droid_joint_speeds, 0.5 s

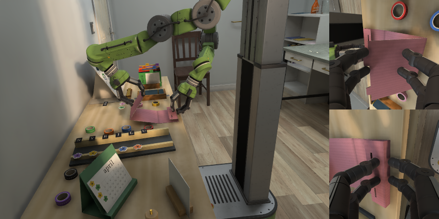R joints -69 -39 24 98 123 86 50, 282 -26 22, 53 1 -85, -85 -1 -53, 12, tips 19 -14 146, 18 14 146, -18 15 147, -18 -15 146. L joints -16 34 31 14 131 148 -42, 466 40 130, -58 -1 -81, 81 1 -58, 54, tips 18 37 147, 18 -33 146, -18 -33 146, -18 33 147. Torso joints 773. Base. Camera 386 1067 503, -4 -92 -40, -100 7 -7

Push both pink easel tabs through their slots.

[0.00, 0.00, 0.00, 0.00, 0.00, 0.00, 0.00, 0.90, 0.000, 0.000, 0.000, 0.000, 0.000, 0.000, 0.000, 0.000, 0.000, 0.000, 0.000, 0.000, 0.01, 0.12, -0.20, 0.05, 0.06, -0.08, 0.05, 0.64, 0.000, -0.010, 0.000, 0.000, -0.004, 0.001, 0.000, -0.004, 0.001, 0.000, 0.004, 0.001, 0.000, 0.000, 0.000, 0.000]
